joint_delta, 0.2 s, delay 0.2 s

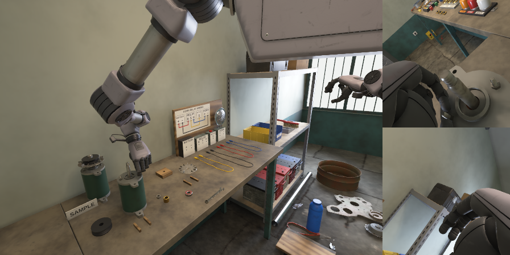R joints -4 11 124 39 -35 -23, 544 -221 428, 71 29 -65, 60 24 76, 36, tips 15 22 124, 23 73 126, 5 73 125, -11 40 66, -27 38 59. L joints -7 48 72 73 -102 -145, 216 556 152, 0 0 -100, 63 78 0, 3, tips 15 -34 108, 22 -59 110, 5 -44 72, -11 -40 64, -27 -37 58. Torso joints 713. Base. Camera -386 118 556, 91 29 -29, 29 -96 -6

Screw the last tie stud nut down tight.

R500500500500500500501t500500500i500500500r500500499l500500500 L500500500500500500497t500496500i499506500m500500502r500500501l500500502 B500500500
